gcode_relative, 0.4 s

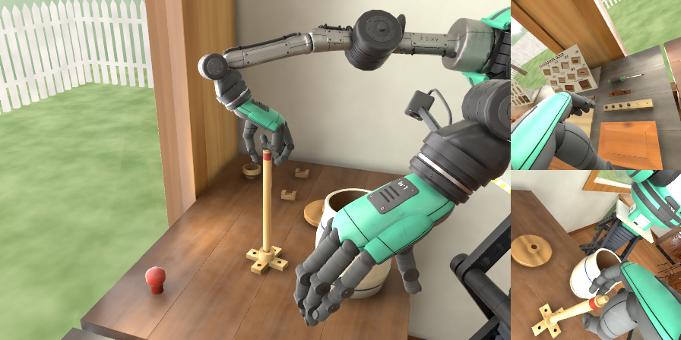R 532 -234 271, 0 0 -100, -98 21 0, 30, tips 15 24 124, 24 69 125, 6 70 125, -10 40 66, -21 39 60. L 539 280 339, 0 0 -100, -100 0 0, 96, tips 15 12 123, 21 -106 124, 4 -106 125, -12 -107 122, -28 -104 102. Base. Camera 710 626 652, -16 -89 -42, -98 18 -1

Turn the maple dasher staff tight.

T1 G91 G1 X0.3 Y-0.3 Z-0.2 A-0.2 B0.0 C-0.2 S26.1
T1 M100 (thumb) -0.1 3.0 0.5
T1 M100 (index) 0.0 -4.1 0.0
T1 M100 (middle) 0.0 -4.4 0.0
